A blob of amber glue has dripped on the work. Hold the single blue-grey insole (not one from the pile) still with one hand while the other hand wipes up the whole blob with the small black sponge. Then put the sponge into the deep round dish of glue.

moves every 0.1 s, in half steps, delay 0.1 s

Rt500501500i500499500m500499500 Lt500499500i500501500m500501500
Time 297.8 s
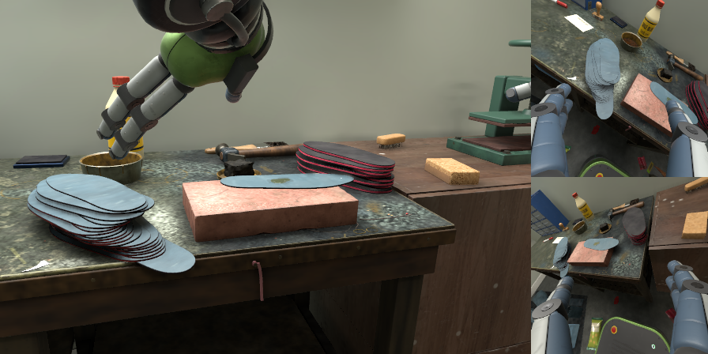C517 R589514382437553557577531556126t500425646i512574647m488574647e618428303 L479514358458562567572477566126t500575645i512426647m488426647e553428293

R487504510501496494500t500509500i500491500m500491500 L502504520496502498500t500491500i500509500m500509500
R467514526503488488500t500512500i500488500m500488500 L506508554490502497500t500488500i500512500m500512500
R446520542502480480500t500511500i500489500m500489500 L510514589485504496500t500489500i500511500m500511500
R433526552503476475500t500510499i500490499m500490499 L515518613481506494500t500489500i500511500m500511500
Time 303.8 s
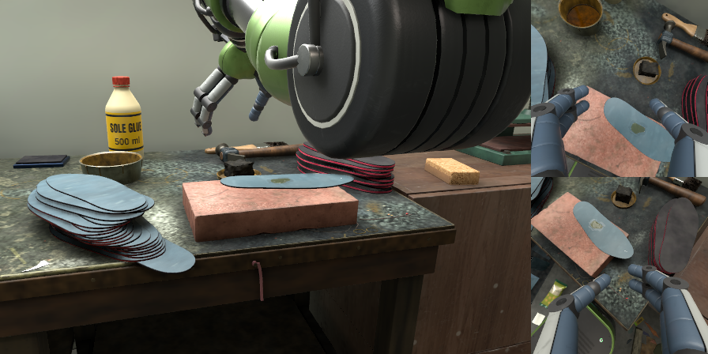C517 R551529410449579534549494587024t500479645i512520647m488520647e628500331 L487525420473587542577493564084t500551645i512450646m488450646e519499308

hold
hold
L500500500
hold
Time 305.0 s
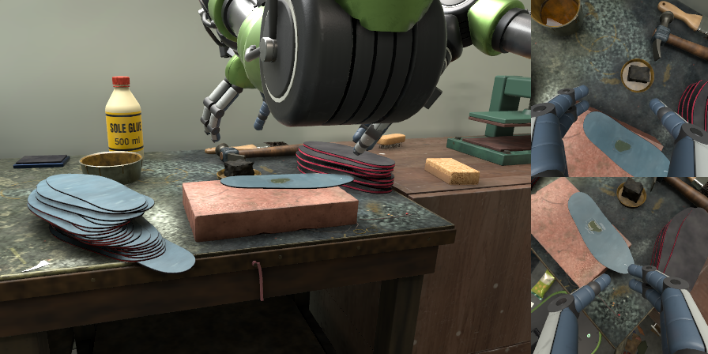C517 R538535419458586528532486594024t500479645i512520647m488520647e616498350 L489534440477592532578498562084t500551645i512450646m488450646e513496329

R444526539503478477500 L513536581487504495500
R455520531502482482500 L511528563
R474512517 L506518538
R489504507
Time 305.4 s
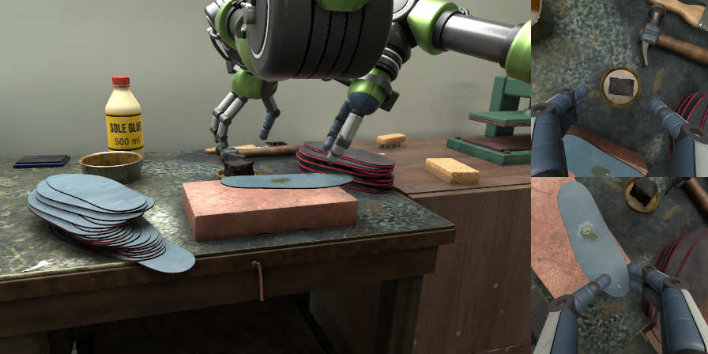C517 R529540425466591524519482596024t500479645i512520647m488520647e605493360 L491540453479594527579500561084t500551645i512450646m488450646e511490343

hold
hold
L502498498500500500500
R500500500 L500502500t500496500i500505500m500505500
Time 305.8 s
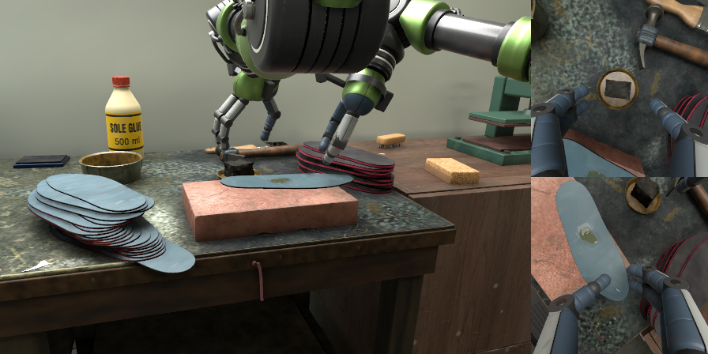C517 R529540425466591524519481596024t500479645i512520647m488520647e605493361 L491540453479594527579500561084t500551645i512450646m488450646e510490343

R498508500 L494520505500502500500t500495500
R494514503502500500500 L491540509500504500500t500495500i500506500m500506500
R494520503 L489554509500504500500t500495500i500505500m500505500
R494520503 L491558507500504500500t500495500i500505500m500505500
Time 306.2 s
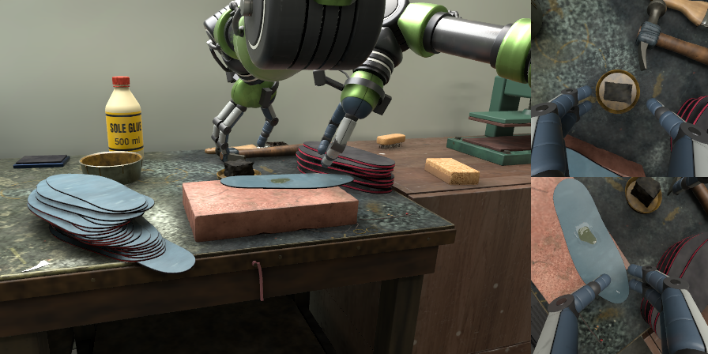C517 R529542426466591525519481596024t500479645i512520647m488520647e604493361 L490546455480594527580500560073t500546646i512456646m488456646e509488345

R498520500 L494550505t500499500i500501500m500501500
R498516498 L498538502t500492499i500506500m500506500
R500510498 L500520500t500498500i500502500m500502500
Lt500493500i500506500m500506500
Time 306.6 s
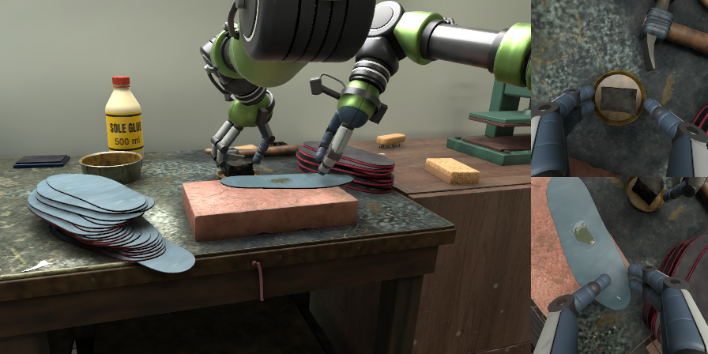C517 R528545426466591525519481596024t500479645i512520647m488520647e604493361 L489553455480594527581500559063t500540645i512460646m488460646e509487347

Lt500501500i500500501m500500501
Li500499500m500499500
Lt500503500i500498500m500498500
hold
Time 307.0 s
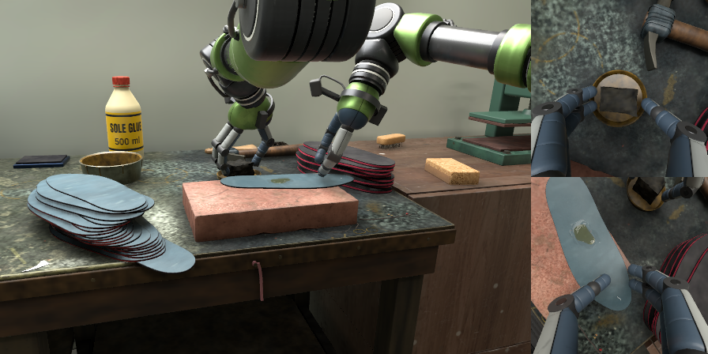C517 R528545426466591525519481596024t500479645i512520647m488520647e604493361 L489554455480594528581500559063t500540645i512460647m488460647e509487347

hold
L502498498
R502496498
hold
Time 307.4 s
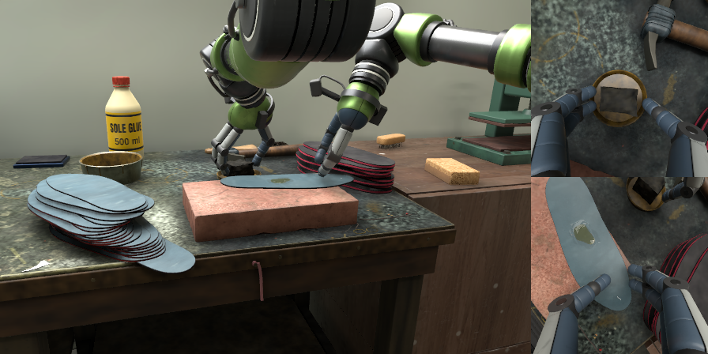C517 R528545426466591525519481596024t500479645i512520647m488520647e604493361 L489554455480594528581500559064t500541645i512460647m488460647e509487347

L502496498
hold
hold
hold
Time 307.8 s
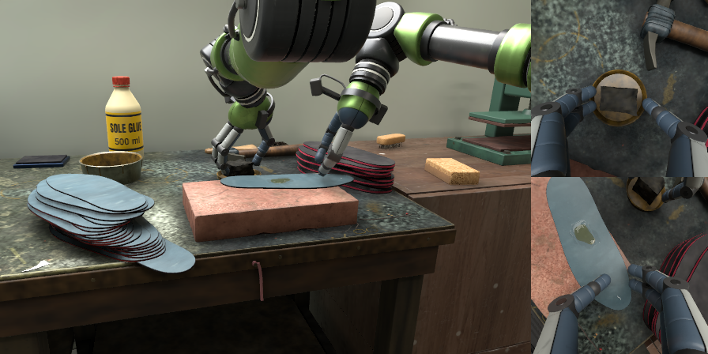C517 R528545426466591525519481596024t500479645i512520647m488520647e604493361 L489553455480594528581500559064t500541645i512460647m488460647e509487347

R502502498
R502508498
R502510498
R502506500
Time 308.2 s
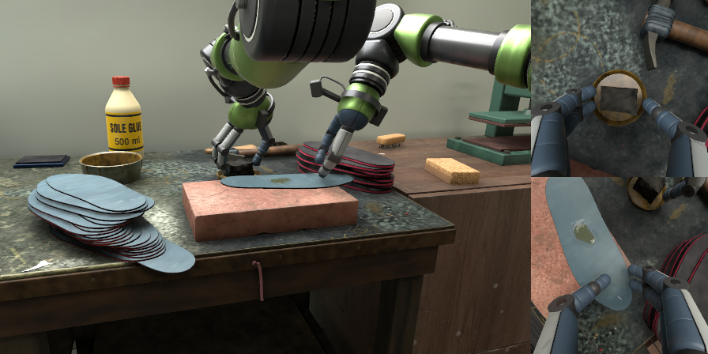C517 R528546426466591525519481596024t500479645i512520647m488520647e604493361 L489554455480594528581500559064t500541645i512460647m488460647e509487347

hold
Rt500500501
hold
hold
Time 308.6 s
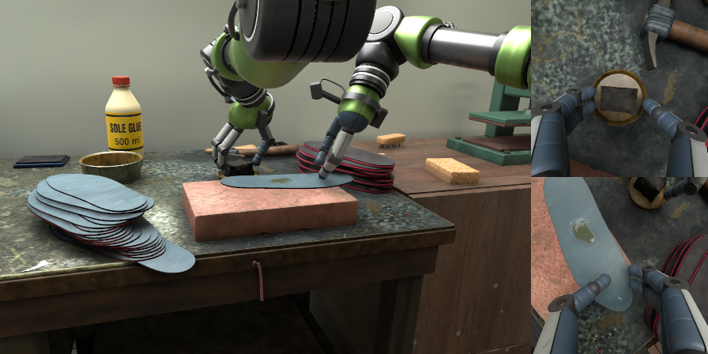C517 R528546426466591525519481596024t500479645i512520647m488520647e604493361 L489553455480594528581500559064t500541645i512460647m488460647e509487347

R500502498 L502502498t500492500i500508500m500508500
R500504498t500499500 L502504498t500488500i500512500m500512500
Lt500488500i500512500m500512500
R502504500 Lt500497500i500502500m500502500
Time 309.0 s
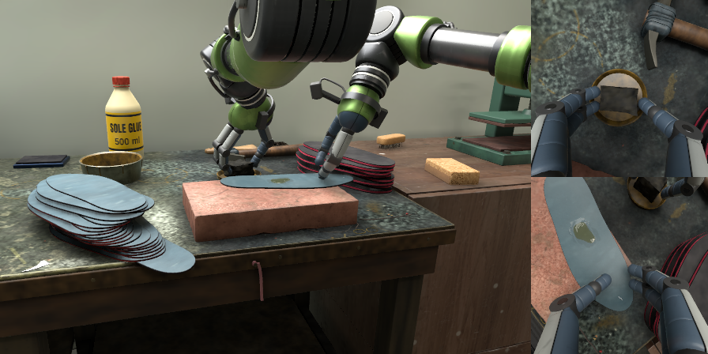C517 R528546426466591525519481596023t500480645i512520647m488520647e604493361 L489554455480594528581500559044t500531646i512470647m488470647e509487347

R502504500 Lt500496499i500503499m500503499
Rt500498501 Lt500496499i500503499m500503499
R502506498t500498501
L502494500
